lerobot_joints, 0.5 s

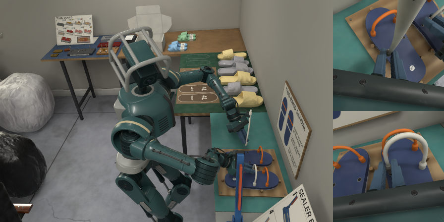R joints 86 15 -127 104 3 -72 -58, 533 -16 59, 89 16 -42, 17 -99 -1, 12. L joints 68 53 -82 117 56 -56 34, 491 137 100, 48 -35 -81, -58 -82 1, 11. Torso joints 405. Base. Camera 461 -937 1088, -27 76 -60, 96 27 -9
{"right_j1.pos": 85.6, "right_j2.pos": 14.8, "right_j3.pos": -126.7, "right_j4.pos": 104.0, "right_j5.pos": 3.2, "right_j6.pos": -72.4, "right_j7.pos": -58.3, "right_grip.pos": 11, "left_j1.pos": 68.0, "left_j2.pos": 53.4, "left_j3.pos": -81.6, "left_j4.pos": 116.7, "left_j5.pos": 55.7, "left_j6.pos": -55.7, "left_j7.pos": 33.9, "left_grip.pos": 10, "t1.pos": 404.7, "forward.pos": 0.0, "left.pos": 0.0, "turn_left.pos": 0.0}

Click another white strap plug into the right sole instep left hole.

{"right_j1.pos": 81.5, "right_j2.pos": 14.6, "right_j3.pos": -126.0, "right_j4.pos": 100.8, "right_j5.pos": 0.3, "right_j6.pos": -71.6, "right_j7.pos": -58.6, "right_grip.pos": 0, "left_j1.pos": 68.1, "left_j2.pos": 53.3, "left_j3.pos": -81.6, "left_j4.pos": 116.4, "left_j5.pos": 56.0, "left_j6.pos": -55.8, "left_j7.pos": 33.6, "left_grip.pos": 0, "t1.pos": 403.3, "forward.pos": -0.1, "left.pos": 0.0, "turn_left.pos": 0.0}
